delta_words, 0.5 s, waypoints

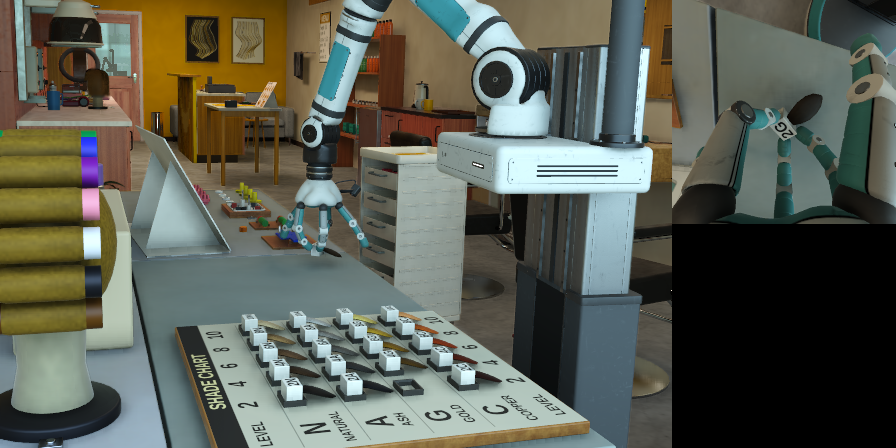R -33 387 1849, 0 100 0, -39 0 -92, 28, tips 0 -21 146, 101 -33 138, 13 19 146, -13 19 146, -101 -33 138. Base. Camera 433, 0 18 98, 100 -2 0

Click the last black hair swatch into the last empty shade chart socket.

R right 16 up 38 near 90 ccw 5 close 15t500523486i489504506m488483488r512483489l512504507 B500500500
